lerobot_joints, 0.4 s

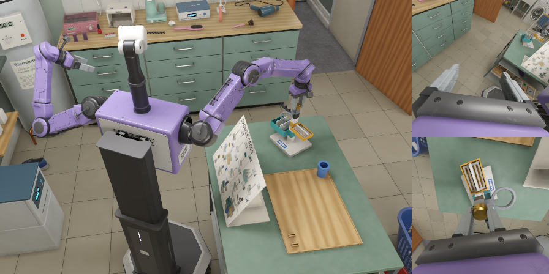R joints 131 17 -32 63 38 -80 -63, 545 -540 259, 0 1 -100, -72 69 0, 31. L joints 146 126 87 121 74 124 -63, 315 452 419, 61 -50 -62, -57 -82 10, 94. Torso joints 832. Base. Camera -881 -658 1419, 65 28 -70, 36 -93 -3
{"right_j1.pos": 131.2, "right_j2.pos": 17.0, "right_j3.pos": -31.9, "right_j4.pos": 63.5, "right_j5.pos": 37.9, "right_j6.pos": -80.1, "right_j7.pos": -62.7, "right_grip.pos": 33, "left_j1.pos": 145.7, "left_j2.pos": 126.3, "left_j3.pos": 86.7, "left_j4.pos": 121.3, "left_j5.pos": 74.4, "left_j6.pos": 123.7, "left_j7.pos": -62.7, "left_grip.pos": 100, "t1.pos": 832.1, "forward.pos": 0.0, "left.pos": 0.0, "turn_left.pos": 0.0}

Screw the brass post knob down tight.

{"right_j1.pos": 127.4, "right_j2.pos": 12.2, "right_j3.pos": -39.7, "right_j4.pos": 63.1, "right_j5.pos": 49.8, "right_j6.pos": -82.7, "right_j7.pos": -9.1, "right_grip.pos": 27, "left_j1.pos": 145.8, "left_j2.pos": 126.2, "left_j3.pos": 86.6, "left_j4.pos": 121.3, "left_j5.pos": 74.4, "left_j6.pos": 123.6, "left_j7.pos": -62.6, "left_grip.pos": 100, "t1.pos": 832.1, "forward.pos": 0.1, "left.pos": 0.0, "turn_left.pos": 0.0}
